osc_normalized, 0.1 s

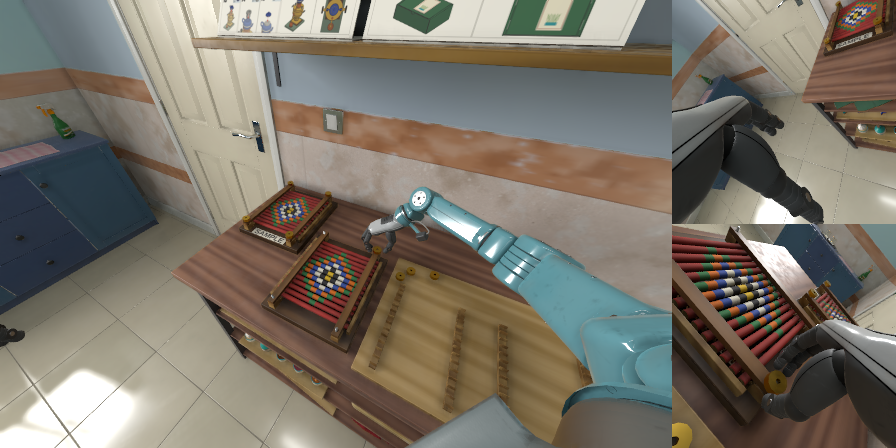R 560 -349 878, 0 0 -100, 61 80 0, 33, tips 15 22 124, 23 71 125, 6 71 125. L 367 336 1105, 0 0 -100, -100 0 0, 96, tips 15 12 123, 21 -106 124, 4 -106 125. Base. Head -22 41. Camera 127 -31 1431, 70 -28 -65, -37 -93 0

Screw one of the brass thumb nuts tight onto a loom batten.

[0.001, 0.000, -0.004, 0.000, 0.000, 0.000, 0.61, 0.000, 0.023, -0.003, 0.000, 0.000, 0.000, 0.000, 0.000, 0.000, 0.000, 0.000, 0.000, 0.000, 0.000, 0.000, -1.00, 0.000, 0.000, 0.000, 0.000, 0.000, 0.000, 0.000, 0.000, 0.000, 0.000, 0.000, 0.000, 0.000, 0.000]
